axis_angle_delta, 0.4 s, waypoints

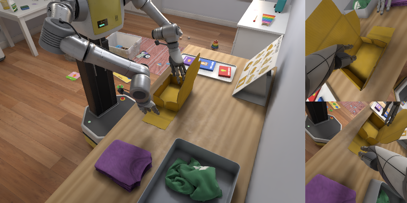R 660 -295 890, 8 -37 -93, -21 90 -38, 38, tips 30 105 101, 29 152 109, 5 166 110, -19 154 109. L 530 102 902, -25 5 -97, -93 26 25, 52, tips 26 -88 117, 36 -149 111, 6 -163 113, -24 -154 108. Base. Camera 1130 -756 1633, -48 55 -68, 75 66 0

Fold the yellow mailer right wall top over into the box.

right position: 0.0 0.1 0.0; gripper: 3.8; thumb: 0.0 0.0 0.0; index: 0.0 0.3 -0.4; middle: -0.1 -0.1 0.0; ring: 0.0 0.3 -0.4
left position: -0.1 -1.1 0.4; rotation: 0.23 0.13 0.96 5.5; gripper: 5.3; thumb: 0.0 0.0 0.0; index: 0.0 -0.3 -0.5; ring: 0.1 0.1 0.1
base: 0.0 0.0 0.0
